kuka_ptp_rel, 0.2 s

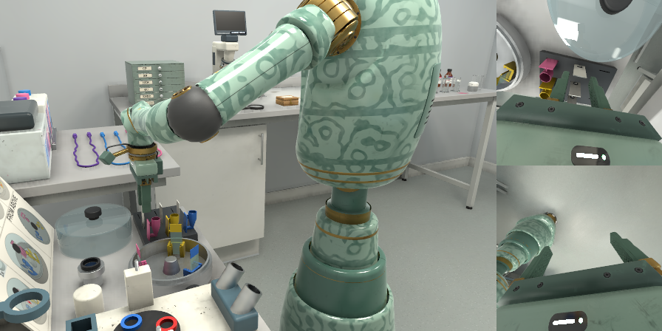R joints 84 12 86 119 52 125 7, 185 -570 290, 0 0 -100, 0 -100 0, 110. L joints 46 53 -62 94 88 -95 115, 443 332 82, 3 3 -100, 76 -65 0, 38. Torso joints 400. Base. Camera -139 1014 483, 38 -86 -33, -91 -41 1

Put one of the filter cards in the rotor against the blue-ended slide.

L: PTP_REL {A1 -1.09, A2 -0.96, A3 -0.18, A4 -1.78, A5 -1.80, A6 1.94, A7 -1.38}
